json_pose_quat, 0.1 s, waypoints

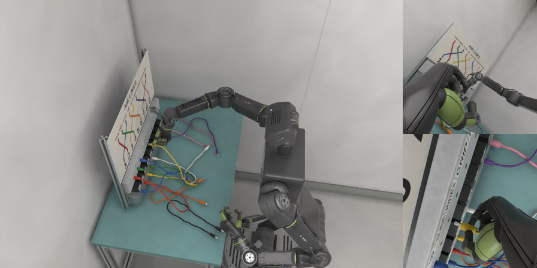R 661 -151 169, 42 70 -58, 0 -63 -77, 2, tips 18 35 106, 18 58 109, 6 45 62, -10 43 56, -22 42 50. L 210 181 249, 8 -99 9, -87 -11 -49, 17, tips 17 -25 106, 17 -69 108, 6 -44 75, -10 -40 66, -21 -39 59. Base. Camera 174 1014 1746, 12 -63 -77, -98 -17 -2
{"right": {"position": [0.661, -0.151, 0.169], "rotation": [0.417, -0.883, 0.094, -0.194], "gripper": 0.002, "thumb": [0.018, 0.035, 0.106], "index": [0.018, 0.058, 0.109], "middle": [0.006, 0.045, 0.062], "ring": [-0.010, 0.043, 0.056], "little": [-0.022, 0.042, 0.050]}, "left": {"position": [0.210, 0.181, 0.249], "rotation": [0.348, 0.365, -0.568, 0.650], "gripper": 0.017, "thumb": [0.017, -0.025, 0.106], "index": [0.017, -0.069, 0.108], "middle": [0.006, -0.044, 0.075], "ring": [-0.010, -0.040, 0.066], "little": [-0.021, -0.039, 0.059]}, "base": [0.000, 0.000, 0.000]}

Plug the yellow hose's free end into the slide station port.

{"right": {"position": [0.669, -0.152, 0.169], "rotation": [0.418, -0.884, 0.093, -0.187], "gripper": 0.000, "thumb": [0.022, 0.060, 0.087], "index": [0.024, 0.032, 0.089], "middle": [0.007, 0.044, 0.063], "little": [-0.022, 0.041, 0.051]}, "left": {"position": [0.209, 0.180, 0.249], "rotation": [0.349, 0.364, -0.567, 0.652], "thumb": [0.017, -0.024, 0.106]}}
